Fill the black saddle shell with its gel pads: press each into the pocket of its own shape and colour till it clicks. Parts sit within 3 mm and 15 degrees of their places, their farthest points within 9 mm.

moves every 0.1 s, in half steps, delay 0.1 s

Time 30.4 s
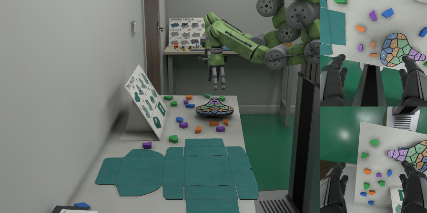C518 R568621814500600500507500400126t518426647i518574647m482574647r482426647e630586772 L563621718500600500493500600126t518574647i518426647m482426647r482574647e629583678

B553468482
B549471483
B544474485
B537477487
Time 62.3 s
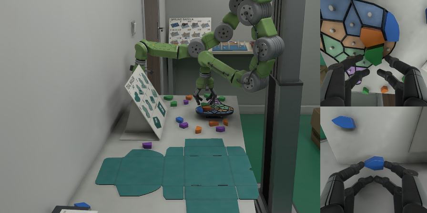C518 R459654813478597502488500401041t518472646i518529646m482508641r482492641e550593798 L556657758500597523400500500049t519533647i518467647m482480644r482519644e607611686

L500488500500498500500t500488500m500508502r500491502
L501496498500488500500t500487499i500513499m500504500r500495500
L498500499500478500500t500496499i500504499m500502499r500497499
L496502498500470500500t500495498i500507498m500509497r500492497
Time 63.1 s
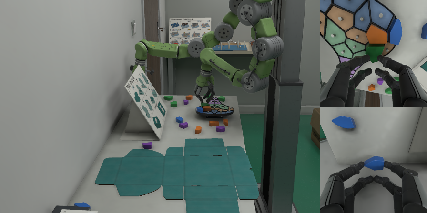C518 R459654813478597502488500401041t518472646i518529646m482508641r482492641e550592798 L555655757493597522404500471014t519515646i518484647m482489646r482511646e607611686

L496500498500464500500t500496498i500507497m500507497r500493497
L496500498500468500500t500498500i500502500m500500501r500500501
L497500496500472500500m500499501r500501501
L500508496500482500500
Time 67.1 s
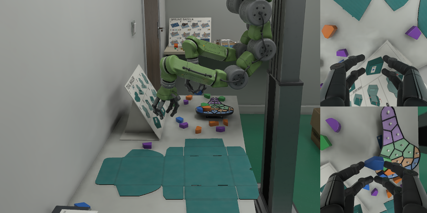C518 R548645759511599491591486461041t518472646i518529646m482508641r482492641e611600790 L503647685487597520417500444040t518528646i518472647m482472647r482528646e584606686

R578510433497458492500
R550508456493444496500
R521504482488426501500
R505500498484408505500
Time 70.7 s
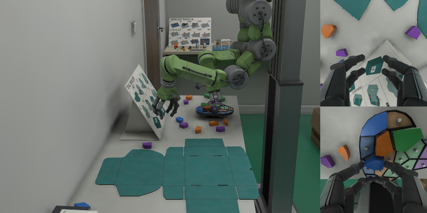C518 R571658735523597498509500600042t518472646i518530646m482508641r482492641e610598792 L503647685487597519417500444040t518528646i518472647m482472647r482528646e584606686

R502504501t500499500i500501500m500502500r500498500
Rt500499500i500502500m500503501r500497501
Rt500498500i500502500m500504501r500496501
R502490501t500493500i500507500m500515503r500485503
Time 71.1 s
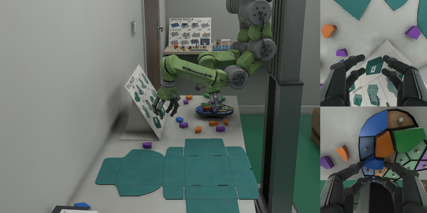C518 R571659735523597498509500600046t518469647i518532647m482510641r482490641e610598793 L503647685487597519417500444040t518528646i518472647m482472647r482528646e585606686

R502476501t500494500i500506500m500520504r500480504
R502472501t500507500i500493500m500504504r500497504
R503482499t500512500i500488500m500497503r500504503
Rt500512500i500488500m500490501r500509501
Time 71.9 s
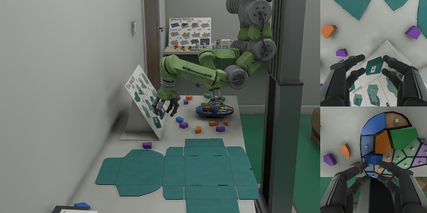C518 R571655736523597498509500600025t518480647i518521647m482517647r482483646e610597793 L503647685487597519417500444040t518528646i518472647m482472647r482528646e584606686

Rt500505500i500496500m500499500
R503502504i500497501
R503500504499500502500t500502499i500496499m500496499r500503499
R503504504t500507497i500489496m500489496r500511496
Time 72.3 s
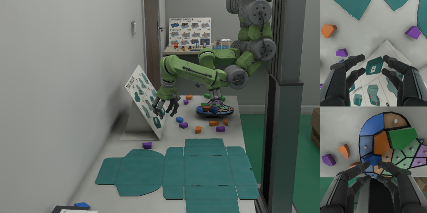C518 R571655736523597498509500600016t518484647i518517647m482514646r482486646e610597793 L503647685487597519417500444040t518528646i518472647m482472647r482528646e584606686

R502510501t500501500i500499500m500501500r500499500
R504518502t500499501
R505522503
R508526506t500496502m500503501r500497501
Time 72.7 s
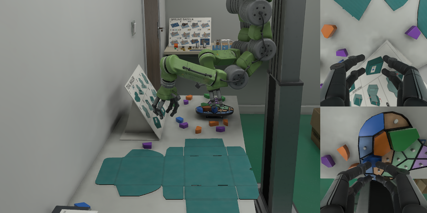C518 R571657736522597497509501600008t518488645i518512645m482513646r482487646e611598793 L503647685487597519417500444040t518528646i518472647m482472647r482528646e584606686

R507530508i500504503r500499501
R510532507t500495503
R507530508t500499501i500501501m500496499r500504499
R505516507t500498502i500501502m500497499
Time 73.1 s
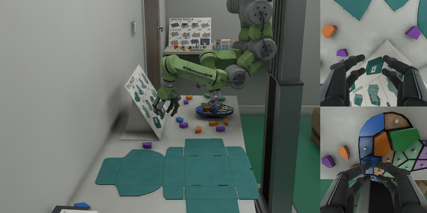C518 R571657736520598496509502600008t518489644i518513644m482515646r482485647e611598794 L503647685487597519417500444040t518528646i518472647m482472647r482528646e585606686

R503492504t500496502i500503502m500499500r500501499
R502480501t500495502i500505503m500504501r500496501
R501482498t500496501i500505501m500505501r500494501
hold
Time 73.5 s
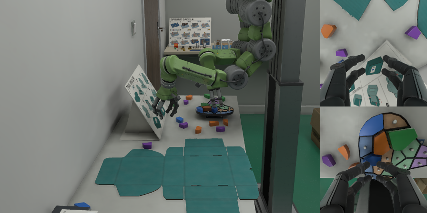C518 R571655736522598497509501600015t518484646i518515646m482514646r482486646e611597794 L503648685487597519417500444040t518528646i518472647m482472647r482528646e584606686

hold
Rt500499500
R497498505500508500500t500494500i500505500m500506500r500495500 L504498502500508500500t500499500i500503499m500503499r500498500
R489496512500518500500t500493500i500506500m500507500r500494500 L507498508500520500500t500495499i500509498m500510498r500492499
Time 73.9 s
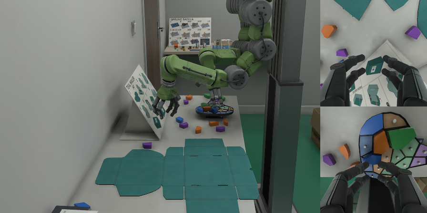C518 R571654736522597497510500600019t518483647i518518646m482517647r482482647e611597793 L503647685487597519417500444040t518528646i518472647m482472647r482528646e585606686

R475492525500528500500r500494500 L515498515500530500500t500499500i500502500m500503500r500498500
R461490540500534500500i500503500 L522496523500536500500t500494499i500509498m500509498r500491498
R448490556500538500500 L527498530500538500500t500501501i500496501m500496501r500503501
R439492569502538501500 L531500536500538500500r500503501
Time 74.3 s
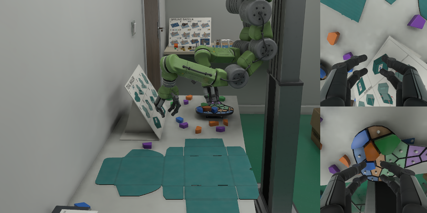C518 R565653743522597492530501595031t518476647i518523646m482524647r482476647e612597794 L506647689492597521407500464029t518524646i518479645m482480645r482522645e585605686

R431494575502538501500 L532504537500540500500
R429494575502538501500 L531506536500540500500
R429496575502538501500 L531508535500538500500
R429498575502538501500 L531508535500538500500
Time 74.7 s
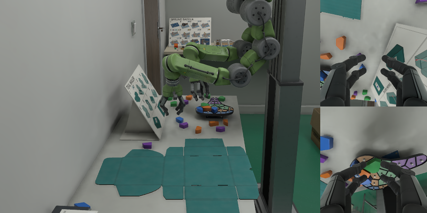C518 R550651758519597487556500583032t518476647i518524646m482524647r482476647e612596790 L512648696498597523400500492037t518526647i518474647m482474647r482526647e588604688

R429502575502538501500 L532512533500540500500
R429502575502538501500 L532512533500540500500
R426504576502538501500 L531514532500540500500
R426504576502538501500 L531518532501538498500
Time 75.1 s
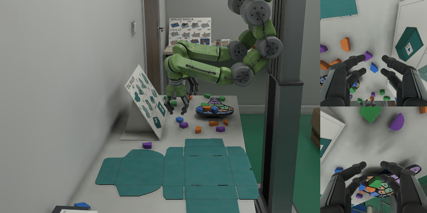C518 R535652773516597482576500565032t518476647i518524646m482524647r482476647e603597788 L519650703504597522402499520037t518526647i518474647m482474647r482526647e592604689

R427504574502538501500 L529520531501538498500
R429506575501538503500 L528522528500538500500
R428508577503538504500 L527524526502540501500
R428510577504536502500 L526528523502540501500
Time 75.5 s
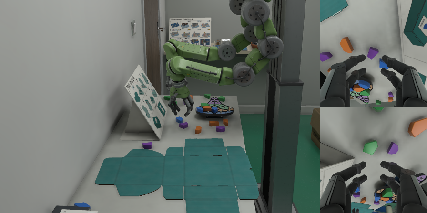C518 R519654789510597478591500541032t518476647i518524646m482524647r482476647e591598790 L525655710510597520412500547037t518526647i518474647m482474647r482526647e594604690

R426510576502538501500 L522530518500538500500
R427512574502538501500 L518528514500538500500
R427514574502538501500 L513524509500538500500
R427518574501538503500 L509518505500534500500
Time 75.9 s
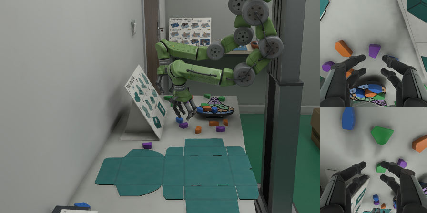C518 R504656805504597477599499515032t518476647i518524646m482524647r482476647e576597797 L529661713516597516429500570037t518526647i518474647m482474647r482526647e595604691

R430520572501538503500 L506510501500524500500
R440522563502538501500 L504502500500512500500
R452520549504538502500
R465518531503534504500
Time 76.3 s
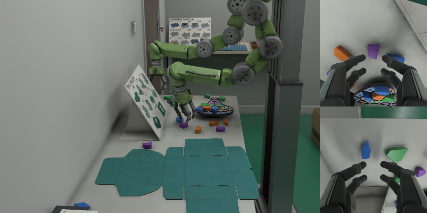C518 R490661820499597476599499488032t518476647i518524646m482524647r482476647e563595805 L530663714518597513440500580037t518526647i518474647m482474647r482526647e595604691

R481512515501524503500
R493504505501512503500
hold
hold
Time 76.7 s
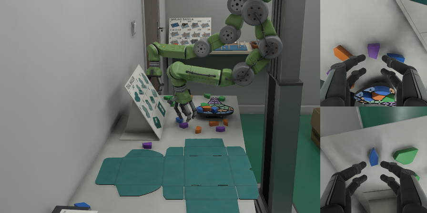C518 R486663823494597477596500473032t518476647i518524646m482524647r482476647e560595807 L530663714518597513440500580037t518526647i518474647m482474647r482526647e595604691

hold
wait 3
R502496496 L502500496
hold
R502498496
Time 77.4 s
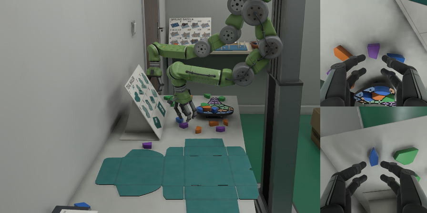C518 R486663823494597478596500474032t518476647i518524646m482524647r482476647e561595807 L530663714518597513440500580037t518526647i518474647m482474647r482526647e595604691

hold
hold
R503508499 L501510498
R503520499501502498500 L499520497502502501500
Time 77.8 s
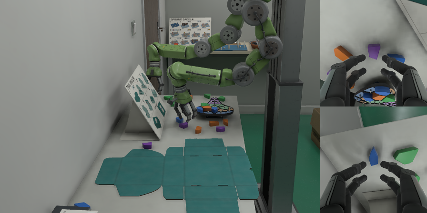C518 R486663823494597478596500474032t518476647i518524646m482524647r482476647e561595807 L530663713518597513440500580037t518526647i518474647m482474647r482526647e595604691

R503528499 L499526497
R501526498t500503500i500498500m500497500r500503500 L501528498t500497500i500503500m500503500r500497500
R503520499t500508500i500492500m500492500r500508500 L503522499t500491500i500508500m500509500r500491500
R503510499t500512500i500489500m500488500r500512500 L501510498t500488500i500512500m500512500r500488500
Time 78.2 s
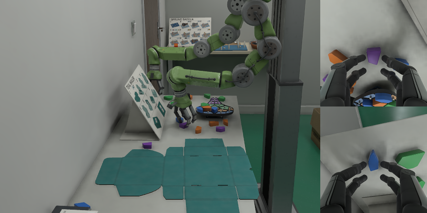C518 R486669823494597478596499473029t518478647i518523646m482523647r482477647e560596807 L530669713518597514440500580034t518525647i518475647m482475647r482525647e594606691

Rt500502499i500498499m500497499r500503499 L503502499t500497499i500504499m500504499r500496499
Rt500505498i500492497m500493497r500507497 Lt500494497i500510496m500508496r500492496
Rt500510495i500484493m500488494r500512494 L503502499t500489495i500518493m500513494r500487494
Rt500513494i500481492m500484493r500516493 Lt500486494i500520492m500515493r500484493
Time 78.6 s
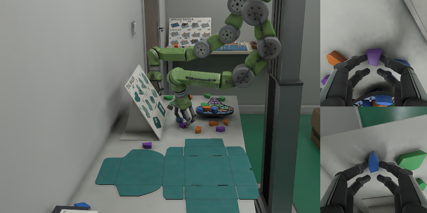C518 R486670823494597478596500473021t518482646i518519646m482514645r482486645e560596807 L530670713518597514440500580025t518520646i518479646m482486645r482514645e594606691

Ri500482493m500489495r500511495 Lt500485495i500520493m500512496
Rt500514495i500480493m500492497r500508497 L501498498i500520493r500493498
R503492499 L501492498
R503484499500498500500 L503486499
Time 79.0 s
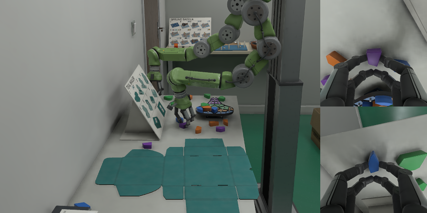C518 R486670823494597478596500473019t518483646i518518646m482506642r482494642e560596807 L529670713518597514440500580023t518519646i518480646m482494642r482506642e594606691

R503470499500492500500 L503472499
R504456497500482500500 L503458499
R505446498500472500500 L501446498
R505444498500464500500 L503446499
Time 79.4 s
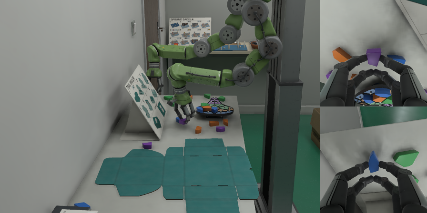C518 R486663823496597478598500481019t518483646i518518646m482506642r482494642e560595807 L530663713518597514440499580023t518519646i518479646m482494642r482506642e595605691

R505454498500460500500 L501454498
R505466498500462500500 L501468498
R505480498500476500500 L501482498
hold
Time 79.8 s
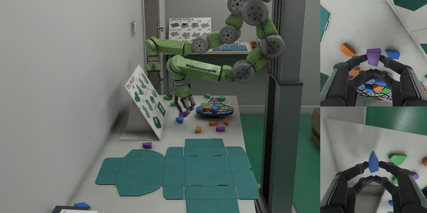C518 R487655823502597477600500508019t518483646i518518646m482506642r482494642e558590808 L529655713518597514440499580023t518519646i518479646m482494642r482506642e594601691

R503498499
hold
L504498502
L513494518500492500500
L525490538500484500500
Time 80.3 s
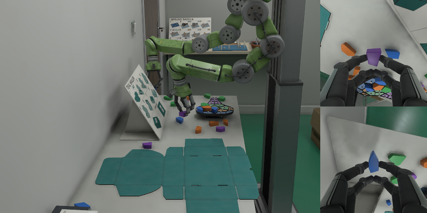C518 R487654823502597477600500509019t518483646i518518646m482506642r482494642e558590808 L530654713518597514440500580023t518519646i518479646m482494642r482506642e594601691

L541488560500478500500
L551488574500476500500
L555490581500476500500
L555490584503476499500
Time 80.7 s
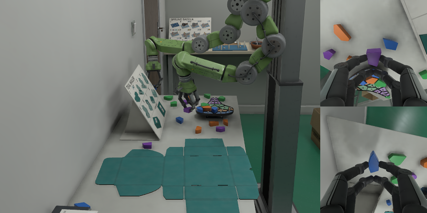C518 R487654823502597477600500509019t518483646i518518646m482506642r482494642e558590808 L537652725516597516430500571023t518519646i518479646m482494642r482506642e600603691

L555492584503474499500
L554494583503474499500
L554494583503476499500
L553496584503476499500
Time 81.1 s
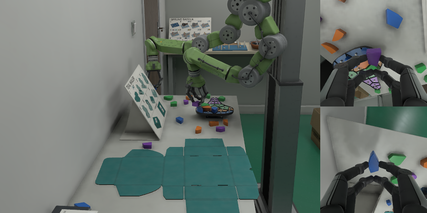C518 R487654823502597477600500509019t518483646i518518646m482506642r482494642e557590808 L548651743512598518418500557023t518519646i518479646m482494642r482506642e603606690

L553498584503474499500
L553498584503474499500
L555502584503476499500
L553506580503476499500
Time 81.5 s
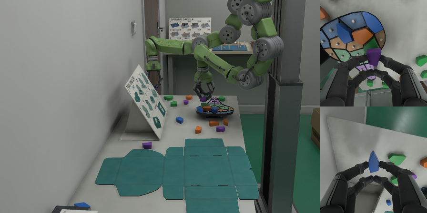C518 R487654823502597477600500509019t518483646i518518646m482506642r482494642e558590808 L558650760509597521409499542023t518519646i518479646m482494642r482506642e603609691

L544510566503476499500
L532512551503480499500
L517508527501488498500
hold
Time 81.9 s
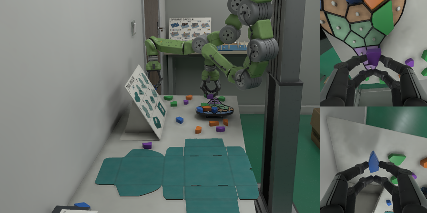C518 R487654823502597477600500509019t518483646i518518646m482506642r482494642e558590808 L567652775506597523403499526023t518519646i518479646m482494642r482506642e601611695

hold
L501498498502500501500
hold
hold
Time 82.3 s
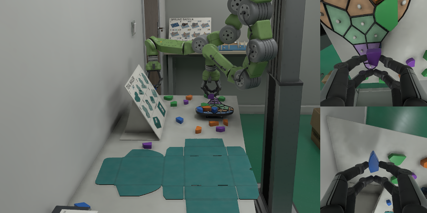C518 R487654823502597477600500509019t518483646i518518646m482506642r482494642e558590808 L568653776506597523403500524023t518519646i518479646m482494642r482506642e601611696

L502510496
L502520496500498500500
L501524498
L501520498t500489497i500516495m500505498r500495498
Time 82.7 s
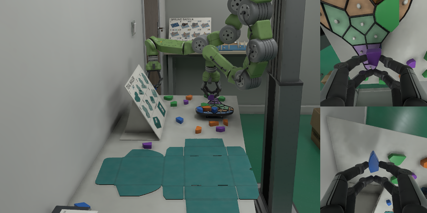C518 R487654823502597477600500509019t518483646i518518646m482506642r482494642e558590808 L568655776505597523403500524023t518519646i518479646m482494642r482506642e601612695

L501516498t500496499i500506499m500502499r500498499
L501512498t500501500i500499500m500499500r500501500
L501506498i500499500m500499500
Lt500502500i500499500m500498500r500502500
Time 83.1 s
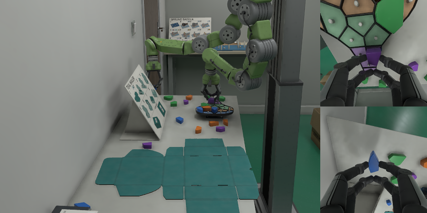C518 R487654823502597477600500509019t518483646i518518646m482506642r482494642e558590808 L568659776505597523403500523025t518520647i518478647m482493643r482507643e601612695

L501500498t500502500i500499500m500498500r500502500
L503498499t500505499i500496499m500492501r500508501
L503484499t500503500i500495500m500488503r500512503
L501470498t500496500i500503500m500496504r500504504
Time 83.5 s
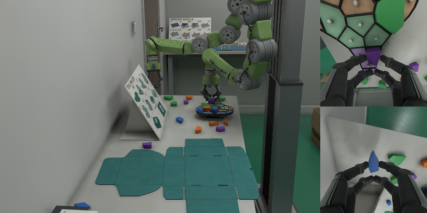C518 R487654823502597477600500509019t518483646i518518646m482506642r482494642e557590808 L568659776505597523403500523031t518523647i518476647m482490643r482510643e601612695

L502474496t500495500m500499503r500501503
Lt500495500
L503496499t500495500i500505500m500505500r500495500
Lt500495500i500505500m500505500r500495500
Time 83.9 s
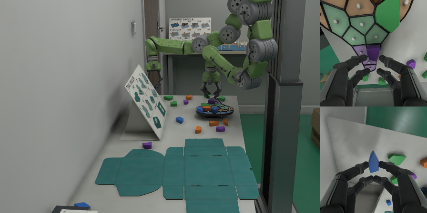C518 R487654823502597477600500509019t518483646i518518646m482506642r482494642e558590808 L568655776505597523403500523026t518519647i518478647m482485647r482515647e601612695

L503500499497500501500t500495500i500505500m500505500r500495500
L501502498t500495500i500505500m500505500r500495500
L501502498t500495500i500505500m500505500r500495500
L502504496t500495500i500505500m500505500r500495500
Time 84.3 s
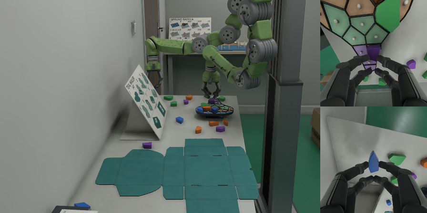C518 R487654823502597477600500509019t518483646i518518646m482506642r482494642e557590808 L568655776505597522403500523014t518513647i518483647m482490647r482510647e601611696

L502508496t500495500i500506500m500505500r500496500
L502514496t500495500i500506500
L502520496t501496500i500506500r500497499
L503530495i500505500
